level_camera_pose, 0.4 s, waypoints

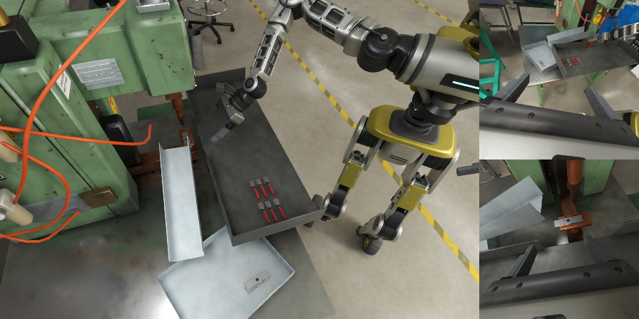R -103 651 632, -72 66 -24, -32 0 95, 91. L 481 464 263, -87 48 9, 14 6 99, 110. Camera 1570, 0 80 61, 100 0 0
R474663408428566476468500595091 L620616316413548509514506599110

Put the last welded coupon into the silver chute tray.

R462667411427564476469500595091
